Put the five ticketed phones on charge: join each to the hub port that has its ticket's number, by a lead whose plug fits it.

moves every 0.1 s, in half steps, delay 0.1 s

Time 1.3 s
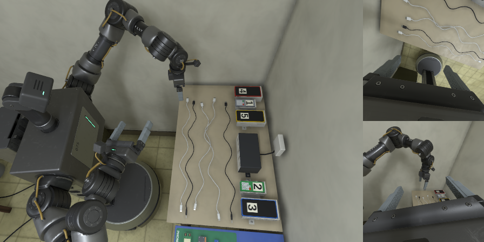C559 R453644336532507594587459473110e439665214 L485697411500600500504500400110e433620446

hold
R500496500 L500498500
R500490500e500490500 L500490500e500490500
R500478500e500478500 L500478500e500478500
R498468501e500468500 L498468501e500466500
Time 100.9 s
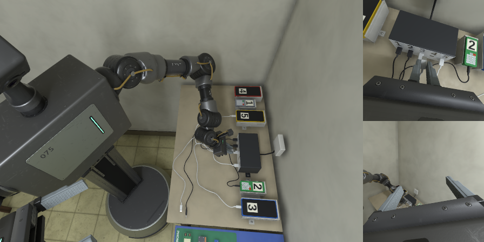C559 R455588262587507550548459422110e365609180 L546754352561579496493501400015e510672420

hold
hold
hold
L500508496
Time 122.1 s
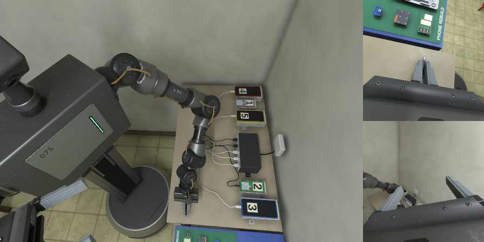C559 R455588262587507550548459422110e365609180 L485773284494579438401500511007e512688379

hold
L500496500
L500490500500498500500
L504476503500494500500
L508462510500488500500
L512444523498480501500e514478534
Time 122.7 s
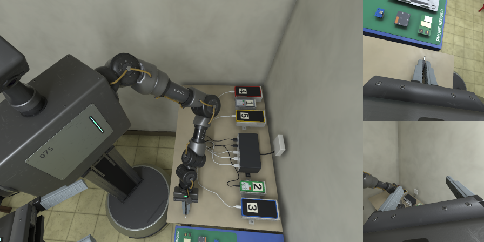C559 R455588262587507550548459422110e365609180 L486769285495579438400500508007e513687382

L518430538496474500500
L530422554490468499500
L536418569485466497500
L542424586482464496500
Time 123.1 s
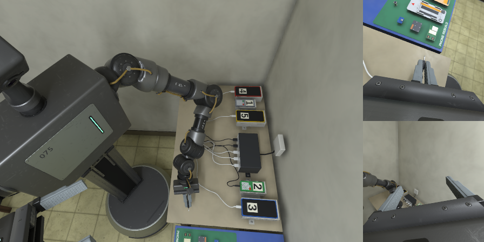C559 R455588262586507550548459422110e365609180 L490755294508576435401500488007e515681397

L549436598482464496500
L553458610486466496500e474460610
L557476617492468498500
L559490620496468497500
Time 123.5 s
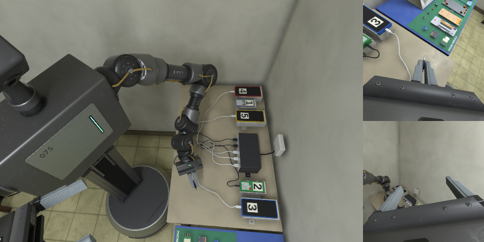C559 R455588263586507550548459422110e365609180 L500743314526569432407500464007e510672420

L559498625499468498500
L558502628499468498500
L557500629499468498500
L557500629502468499500
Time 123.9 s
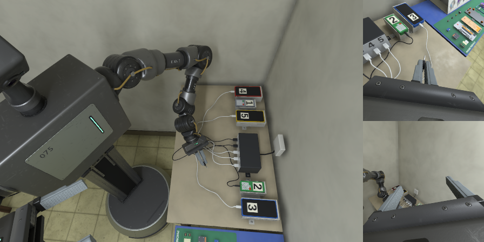C559 R455588262586507550548459422110e365609180 L512742340541568439417499444007e505661435

L556500627502468499500
L557502626500468500500
L556502627501470502500
L555500625501470502500
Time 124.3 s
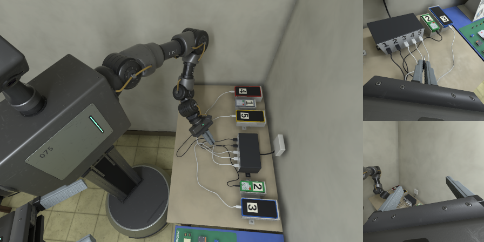C559 R455588262586507550548459422110e365609180 L524743367553568450432499427007e503648443

L553500626504468503500
L553500626504468503500
L554500628502470504500
L554502628502470504500
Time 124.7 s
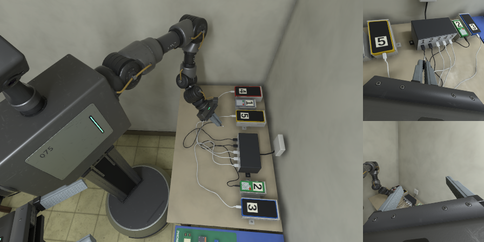C559 R455588262587507550548459422110e365609180 L535743393561570464450499414007e502637447

L551504627502468504500
L548512622503468505500
L546524618504468507500
L540536603505468509500
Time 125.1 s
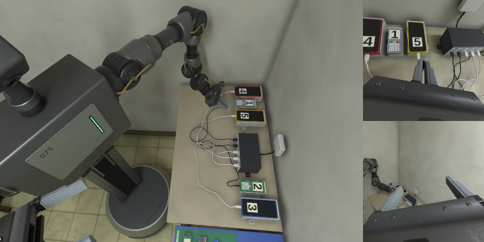C559 R455588262587507550548459422110e365609180 L546744419565572479470499405007e502633448

L533548585504470511500
L524546564504476511500
L514536542503484510500
L507520521501490506500
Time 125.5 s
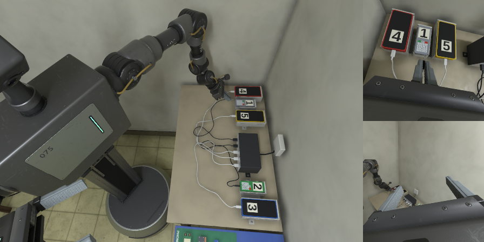C559 R455588262587507550548459422110e365609180 L553753436563578492488500401007e502637447

L501508506501496502500
hold
hold
hold
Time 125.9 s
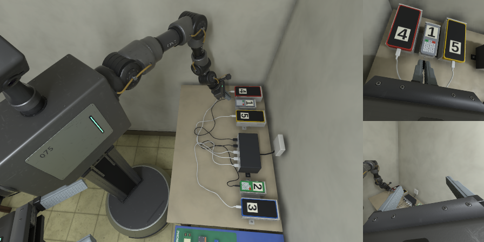C559 R455588262587507550548459422110e365609180 L553755437562578495491500400007e502638447

L500500500
L501504497
L502512495
L501520493
L502524492
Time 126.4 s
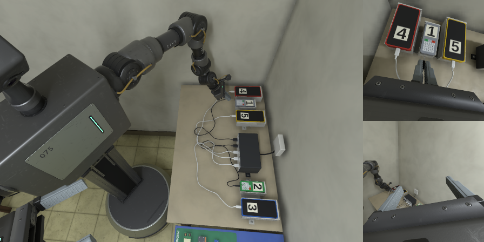C559 R455588262587507550548459422110e365609180 L553757437562579494491500400007e502640446

L503526489e504526491
L503524489e508524486
L505516493e506516490
L505510497e499510498
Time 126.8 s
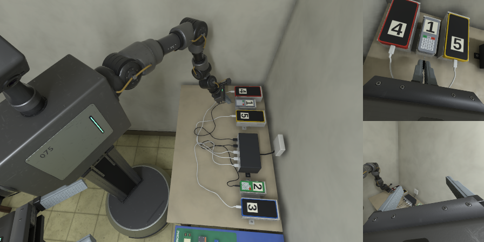C559 R455588262587507550548459422110e365609180 L554762435562578494491500400007e503645444

L506506499e501506497
L509500500e503502496
L514498497e503500496
L515500499
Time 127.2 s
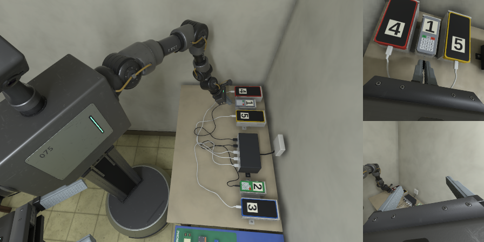C559 R455588262587507550548459422110e365609180 L556763434562579494491500400007e503646444

L520500498
L521500497
L526500497
L526500497
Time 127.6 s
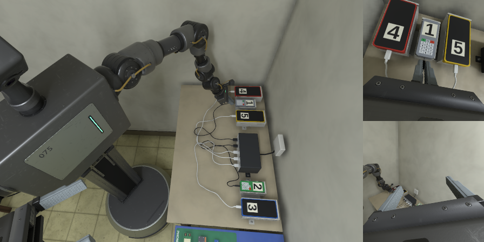C559 R455588262586507550548459422110e365609180 L559763434561579495491500400007e504646443

L529500498
hold
hold
hold
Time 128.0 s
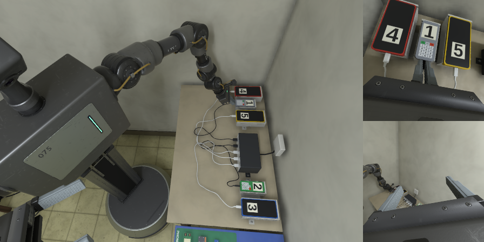C559 R454588262587507550548459422110e365609180 L560763434560580495491500400007e504646443

hold
L512500498
L506500499
L504500498
L500500500
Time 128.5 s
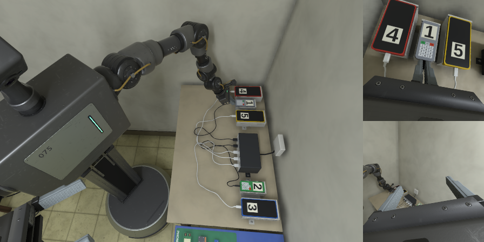C559 R455588262587507550548459422110e365609180 L560763434561579495491500400007e504646443

hold
hold
R500500500 L500498500
hold
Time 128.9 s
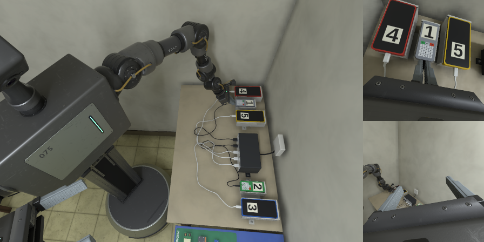C559 R455588262587507550548459422110e365609180 L560763434562579495491500400007e504647443

L500498500500500500540
L499500498500500500540
L499500498500500500540
L499500498500500500534
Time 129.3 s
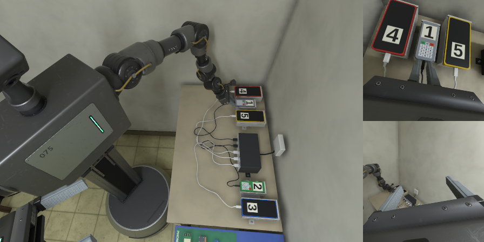C559 R455588262587507550548459422110e365609180 L560763434561579495491500400031e504647443

hold
hold
L500498500
L498494501
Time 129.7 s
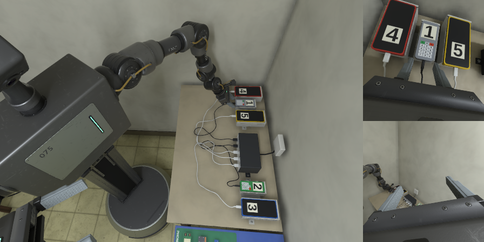C559 R455588262586507550548459422110e365609180 L560763434561579495491500400050e504646443

L494486501
L487472500
L480456502
L470438503
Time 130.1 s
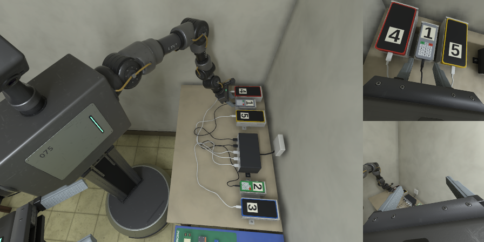C559 R455588262587507550548459422110e365609180 L558757434561579495491500400050e503641445

L459424504
L455420504
L455424504
L463442504
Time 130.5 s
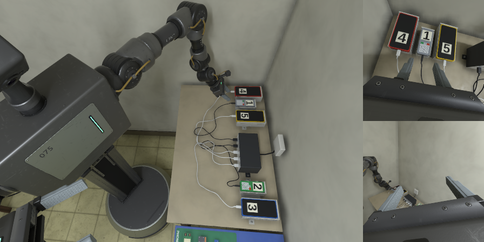C559 R455588262587507550548459422110e365609180 L549741435561579495491500400050e501624449

L476464502
L491484500
hold
L500500500
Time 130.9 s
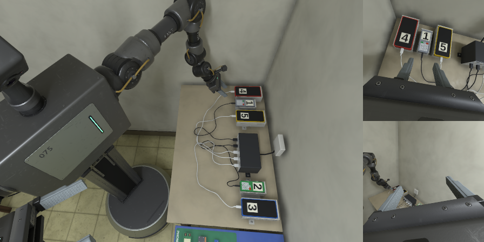C559 R455588262587507550548459422110e365609180 L546737435561579495491500400050e500619449

hold
hold
hold
hold
hold
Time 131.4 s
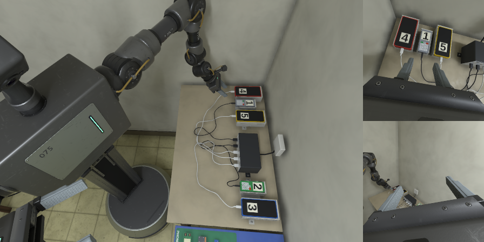C559 R455588262587507550548459422110e365609180 L546736435561579495491500400050e500619449

hold
hold
hold
hold
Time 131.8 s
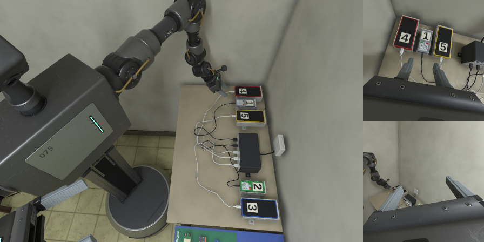C559 R455588262587507550548459422110e365609180 L546737435561579495491500400050e500619449

hold
hold
hold
hold
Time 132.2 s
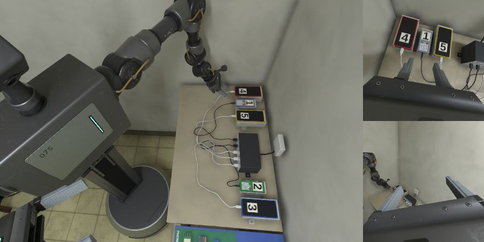C559 R455588262587507550548459422110e365609180 L546737435561579495491500400050e500619449

done
